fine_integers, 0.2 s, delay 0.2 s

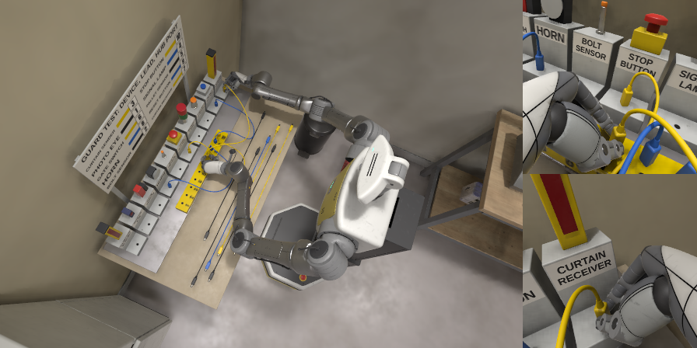R 781 -471 66, 47 53 -71, 77 -64 2, 1, tips 16 38 134, 17 62 136, 7 49 68, -11 46 60. L 690 -73 63, 47 -53 -70, -76 -65 -2, 1, tips 16 -38 134, 18 -62 135, 7 -49 68, -11 -47 60. Base. Camera 341 439 1580, 4 -34 -94, -91 -40 10
78078,-47110,6551,-23967,-11301,-10058,143,1644,3764,13393,1713,6192,13558,716,4863,6807,-1094,4633,6029,68965,-7348,6307,23974,-11269,10148,139,1648,-3786,13387,1773,-6219,13530,736,-4871,6764,-1074,-4714,6016,0,0,0

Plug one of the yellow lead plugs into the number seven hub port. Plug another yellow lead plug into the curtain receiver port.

78119,-47152,6781,-23986,-11311,-10031,0,1943,6857,12095,2412,2993,11961,710,4807,6833,-1091,4577,6051,69004,-7354,6559,24001,-11272,10113,0,1944,-6862,12094,2313,-3213,12033,732,-4820,6796,-1072,-4652,6026,3,-6,-2
